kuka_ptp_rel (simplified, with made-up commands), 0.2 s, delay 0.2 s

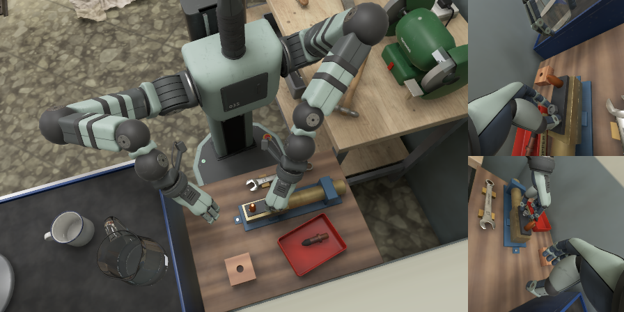R joints 154 65 61 125 65 -22 -58, 411 -225 139, 0 -1 -100, 81 59 0, 52, tips 13 7 105, 18 72 105, 4 72 106, -10 72 102. L joints 147 9 49 110 21 -13 -27, 455 -49 87, -1 0 -100, -68 73 0, 11, tips 15 -23 105, 13 -56 105, 6 -38 52, -8 -36 47. Torso joints 639. Base. Camera 664 -186 937, -40 9 -91, 35 93 -6

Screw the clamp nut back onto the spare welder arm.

R: GRIP(52.9)
L: PTP_REL {A1 -0.12, A2 0.52, A3 -0.59, A4 -0.61, A5 -0.23, A6 -0.65, A7 -0.92}
L: GRIP(16.2)
